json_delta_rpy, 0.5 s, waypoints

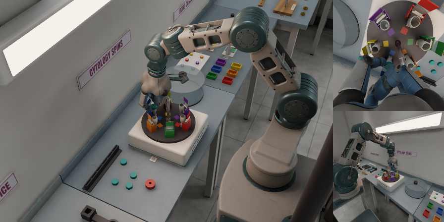R 510 -111 148, 11 -4 -99, 35 94 0, 26, tips 0 -21 158, -23 0 96, 0 23 159, 16 0 128. Base. Camera 25 736 1055, 33 -64 -69, -89 -45 -1

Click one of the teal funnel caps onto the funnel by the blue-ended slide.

{"arm": {"position": {"x": 0.0, "y": 0.3, "z": 11.3}, "rotation": {"roll": 0.7, "pitch": 2.0, "yaw": 0.0}, "grip": 0.23, "thumb": {"thumb_x": 0.0, "thumb_y": -6.9, "thumb_z": -1.0}, "index": {"index_x": -1.0, "index_y": 0.0, "index_z": 2.0}, "middle": {"middle_x": 0.0, "middle_y": 4.8, "middle_z": -1.0}, "ring": {"ring_x": 2.1, "ring_y": 0.0, "ring_z": -2.1}}, "base": {"forward": 0.1, "left": 0.0, "turn_left": 0.0}}
